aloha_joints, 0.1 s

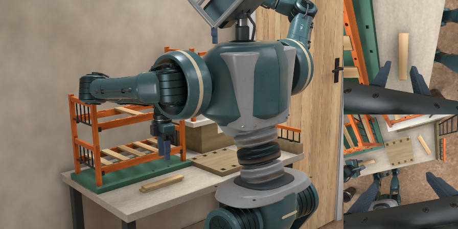R joints 143 52 -109 94 -56 112 -137, 389 -288 1282, -1 0 -100, 0 -100 0, 110. L joints 84 18 -103 101 -98 76 -19, 396 21 892, 0 0 -100, -97 22 1, 44. Torso joints 434. Base. Camera -863 927 1406, 78 -58 -23, -61 -79 -4
[1.472, 0.318, -1.806, 1.760, -1.713, 1.334, -0.326, 0.40, 2.498, 0.915, -1.900, 1.642, -0.976, 1.952, -2.391, 1.00, 0.434, 0.000, 0.000, 0.000]

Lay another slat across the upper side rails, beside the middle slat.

[1.410, 0.301, -1.850, 1.735, -1.783, 1.279, -0.162, 0.40, 2.498, 0.913, -1.900, 1.639, -0.975, 1.954, -2.391, 1.00, 0.433, 0.000, 0.000, 0.000]
